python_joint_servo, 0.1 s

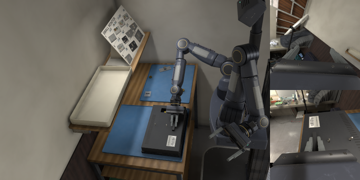R joints 16 70 36 110 15 5 74, 394 112 78, 1 82 -57, 100 -1 0, 15. L joints 77 -31 -50 149 86 74 56, 115 468 372, 73 68 -7, 66 -66 35, 110. Torso joints 578. Base. Camera 140 1203 1370, 30 -70 -65, -95 -25 -17
right.servo_j([0.273, 1.216, 0.635, 1.928, 0.270, 0.085, 1.283])
right.gripper.move(0.015)
left.servo_j([1.348, -0.537, -0.864, 2.599, 1.496, 1.292, 0.972])
left.gripper.move(0.110)
torso.move(0.578)
base.move(0.000, 0.000, 0.000)

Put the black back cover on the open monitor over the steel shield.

right.servo_j([0.275, 1.219, 0.633, 1.926, 0.269, 0.085, 1.282])
right.gripper.move(0.030)
left.servo_j([1.349, -0.538, -0.863, 2.599, 1.496, 1.291, 0.973])
